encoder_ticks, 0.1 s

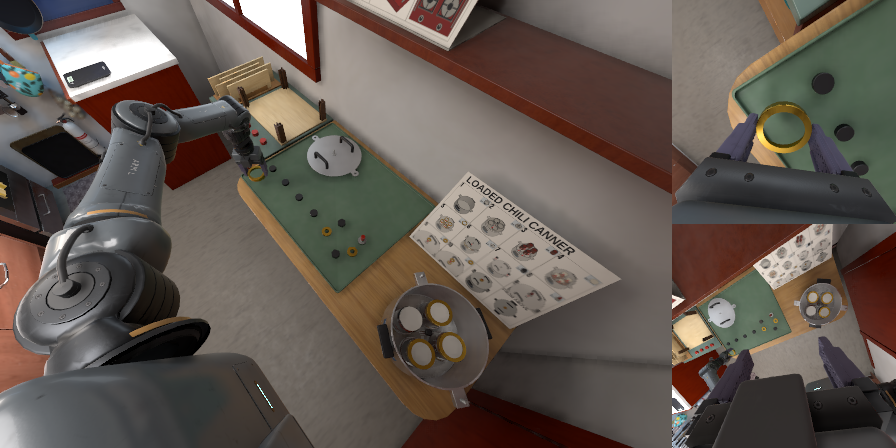R joints 153 2 -138 52 74 110 -54, 450 -13 746, 16 11 -98, -31 -94 -16, 94. L joints 81 70 -121 50 -56 21 -56, 381 719 62, 0 0 -100, 73 -69 0, 71. Torso joints 766. Base. Head 47 63. Camera 203 46 789, 31 33 -89, 73 -68 0
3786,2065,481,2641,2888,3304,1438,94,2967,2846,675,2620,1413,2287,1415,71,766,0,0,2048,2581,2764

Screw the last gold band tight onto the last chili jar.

3786,2065,481,2641,2887,3305,1437,94,3031,2924,728,2808,1339,2166,1542,61,765,0,0,2048,2581,2764
